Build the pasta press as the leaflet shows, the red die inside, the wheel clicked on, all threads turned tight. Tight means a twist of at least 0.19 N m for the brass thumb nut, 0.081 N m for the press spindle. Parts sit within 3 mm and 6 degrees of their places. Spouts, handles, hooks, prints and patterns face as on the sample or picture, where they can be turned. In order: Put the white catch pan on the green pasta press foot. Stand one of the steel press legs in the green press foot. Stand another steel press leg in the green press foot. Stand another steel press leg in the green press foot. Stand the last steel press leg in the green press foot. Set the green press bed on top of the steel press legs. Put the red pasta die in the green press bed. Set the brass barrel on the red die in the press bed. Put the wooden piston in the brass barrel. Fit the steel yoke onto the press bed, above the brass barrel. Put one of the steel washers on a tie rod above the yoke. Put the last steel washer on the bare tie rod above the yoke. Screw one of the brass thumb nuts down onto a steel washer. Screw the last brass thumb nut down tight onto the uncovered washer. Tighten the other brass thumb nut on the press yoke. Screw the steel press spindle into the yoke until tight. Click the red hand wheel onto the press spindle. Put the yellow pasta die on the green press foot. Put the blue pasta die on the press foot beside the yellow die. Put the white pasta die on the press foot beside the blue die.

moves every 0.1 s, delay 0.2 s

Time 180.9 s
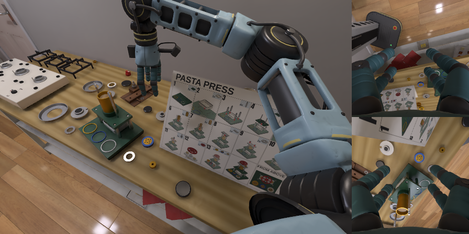C546 R483573358499600500495500400063t518460631i519540631m481540631r481460631e552536328 L419561257500600500426500568049t519533631i519467631m481467631r481533631e380539200 E471546

hold
hold
hold
hold
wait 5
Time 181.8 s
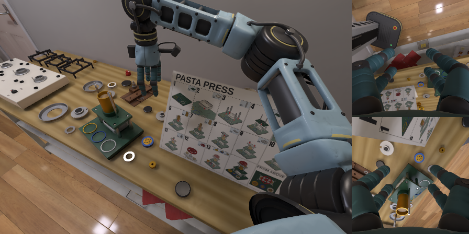C546 R483573358499600500495500400063t518460631i519540631m481540631r481460631e552536328 L419561257500600500426500568049t519533631i519467631m481467631r481533631e380539200 E471546

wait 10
R501497499 L501497499
R501491499e499492500 L501491499e500492501
R501483499e499484500 L501483499e500483501
R501475499e498476500 L501475499e500476501
R501469499e497473500 L501469499e500473503
R501468499e497472499 L501468499e500472503
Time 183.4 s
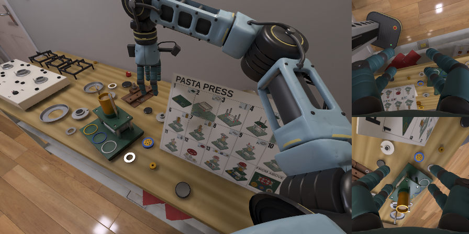C546 R483573358499600500495500400063t518460631i519540631m481540631r481460631e552535328 L419561257500600500426500568049t519533631i519467631m481467631r481533631e381539200 E471546

R501472499e498474500 L501472499e500473502
R501473499e499474500 L501474499e500474501
R501474499e499474500 L501475499e500474501
R501473499e499474500 L501473499e500473501
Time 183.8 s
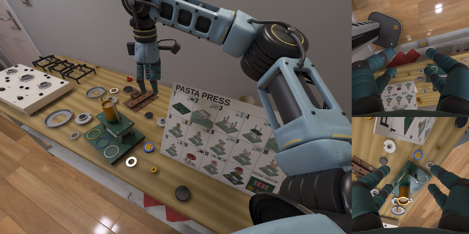C546 R483572358499600500495500400063t518460631i519540631m481540631r481460631e551535328 L419560257500600500427500568049t519533631i519467631m481467631r481533631e381538200 E471546

R501473499e499474500 L501472499e500473501
R501473499e499474500 L501473499e500473501
R501474499e499474500 L501474499e500474501
R501478499e500476501 L501479499e500475499
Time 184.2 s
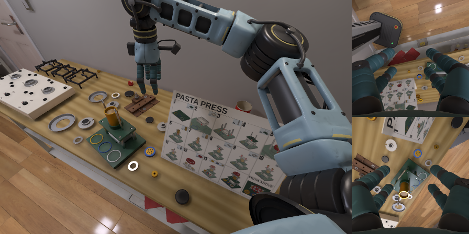C546 R483571358499600500495500400063t518460631i519540631m481540631r481460631e551535328 L419560257500600500426500568049t519533631i519467631m481467631r481533631e381538200 E471546

R501485499e500482501 L501485499e500481499
hold
hold
hold
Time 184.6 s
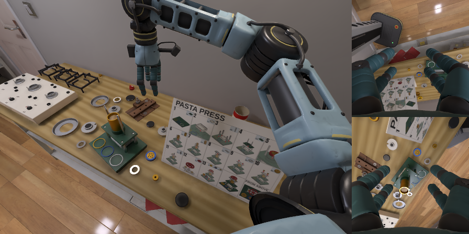C546 R482573358499600500495500400063t518460631i519540631m481540631r481460631e552536328 L419562257500600500427500568049t519533631i519467631m481467631r481533631e380539200 E471546

R516503503
R531506507
R548511512500501500500
R557513514500502500500
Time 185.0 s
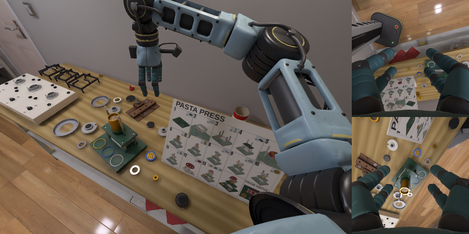C546 R487574359499600500495500400063t518460631i519540631m481540631r481460631e556537328 L419562257500600500427500568049t519533631i519467631m481467631r481533631e381539199 E471546

R561515515
R562515516500502500500
R561515516
R561514515500502499500
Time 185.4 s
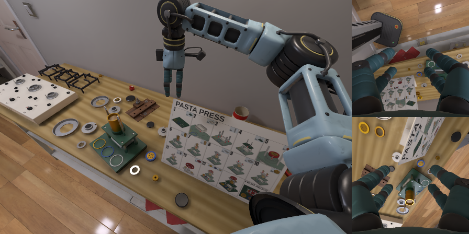C546 R506579364499600500493500400063t518460631i519540631m481540631r481460631e571541326 L419561257500600500427500568049t519533631i519467631m481467631r481533631e380539199 E471546

R562515514
R562515514500502499500
R562515513
R562515511500502499500
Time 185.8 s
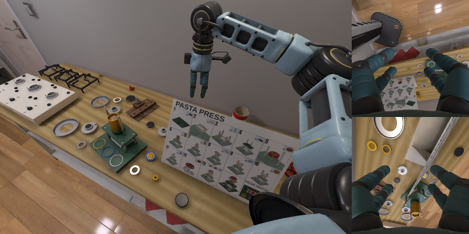C546 R527585369499600500491500400063t518460631i519540631m481540631r481460631e585545321 L419561257500600500427500568049t519533631i519467631m481467631r481533631e380539199 E471546

R563515509500502499500
R563515507500502499500
R563514505
R562515503500502499500
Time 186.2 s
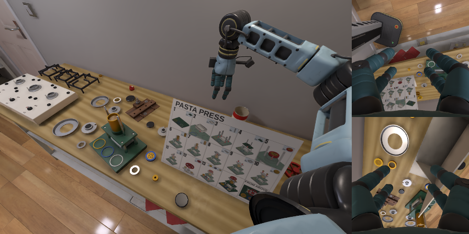C546 R549590373499600500489500401063t518460631i519540631m481540631r481460631e596549314 L419561257500600500427500568049t519533631i519467631m481467631r481533631e380539199 E471546

R563515500
R563515498500502500500
R563515496
R563515494501502499500
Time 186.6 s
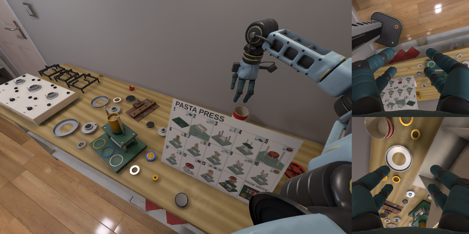C546 R571596374499600500487500401063t518460631i519540631m481540631r481460631e604552305 L419561257500600500427500568049t519533631i519467631m481467631r481533631e380539200 E471546

R562514492501502499500
R562514490500502499500
R561514489500502499500
R561516488500502499500e510507482 Le500500502
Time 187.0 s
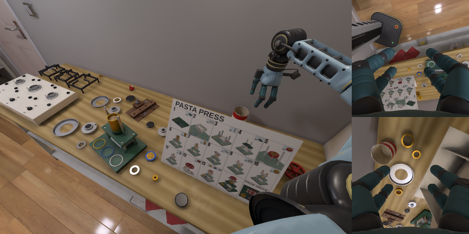C546 R592601372499600500485500401063t518460631i519540631m481540631r481460631e610554297 L419561257500600500427500568049t519533631i519467631m481467631r481533631e380539200 E471546

R561517487
R560519487
R559523487500502499500
R557527488
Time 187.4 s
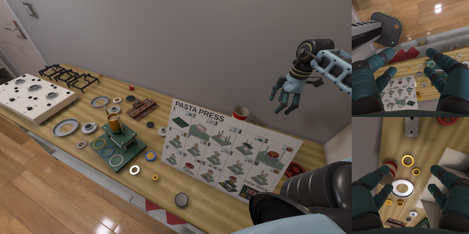C546 R614607368499600500483500401063t518460631i519540631m481540631r481460631e613556291 L418561257500600500427500568049t519533631i519467631m481467631r481533631e380539200 E471546

R552532490500502499500
R545536491501502499500
R532537493
R520533495501501499500
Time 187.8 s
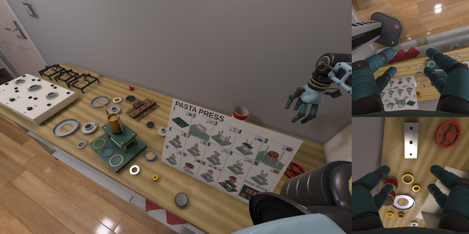C546 R632618364499600499481499402063t518460631i519540631m481540631r481460631e613556291 L418561257500600500427500568049t519533631i519467631m481467631r481533631e380539200 E471546

R509522497
hold
hold
hold
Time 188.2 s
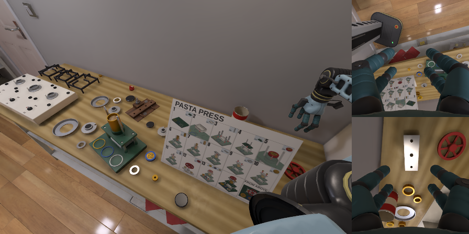C546 R637628363500600500480500402063t518460631i519540631m481540631r481460631e612556293 L418561257500600500427500568049t519533631i519467631m481467631r481533631e380539200 E471546

R499499499
hold
R499503499e500505500 L500504499e500503500
R499509499e500512500 L500510499e500510500
R499518499e500520500 L500519498e500518500
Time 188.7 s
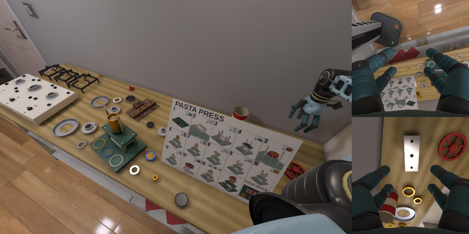C546 R637628363500600500480500402063t518460631i519540631m481540631r481460631e612556293 L418561257500600500426500568049t519533631i519467631m481467631r481533631e380539200 E471546

R500525499e499524501 L500526498e500524499
R500530499e499526502 L499531498e500528499
R500530498e499527502 L499531499e500529499
R500529498e500528501 L499530498e500529500
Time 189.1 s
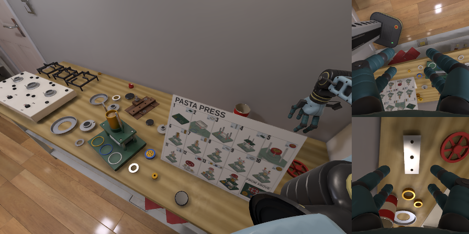C546 R637629364500600500480500402063t518460631i519540631m481540631r481460631e612557293 L419563257500600500426500568049t519533631i519467631m481467631r481533631e380539200 E471546

R499526499e500528500 L500527498e500528500
R500526499e500528500 L500527498e500528501
R500526499e500528500 L500527498e500527501
R500525499e500527500 L499526498e500527501
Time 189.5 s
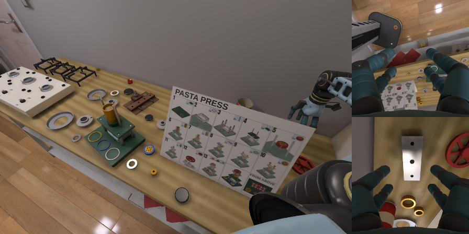C546 R637629363500600500480500402063t518460631i519540631m481540631r481460631e612557293 L419563257500600500426500568049t519533631i519467631m481467631r481533631e380540199 E471546

R499525499e500526500 L499526498e500526500
R499524498e500526500 L499525499e500525501
R499520498e500525499 L500521499e500523502
R500513499e501520499 L500514499e500518503
